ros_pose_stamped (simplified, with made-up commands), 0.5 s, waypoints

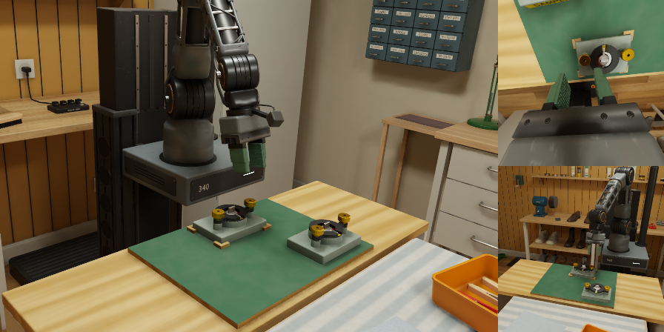R 404 -129 143, 24 0 -97, 2 -100 0, 41. Base. Camera 1051 -854 482, -63 70 -33, 73 68 6
pose: {position: {x: 0.4040, y: -0.1290, z: 0.1431}, orientation: {x: -0.992, y: -0.009, z: -0.122, w: 0.001}}
gripper: {position: 0.0414}
base: {forward: 0.0000, left: 0.0000, turn_left: 0.000}

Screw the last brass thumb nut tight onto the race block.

pose: {position: {x: 0.3799, y: -0.1184, z: 0.1995}, orientation: {x: -0.954, y: -0.012, z: -0.299, w: 0.003}}
gripper: {position: 0.0804}
base: {forward: 0.0001, left: 0.0000, turn_left: 0.000}
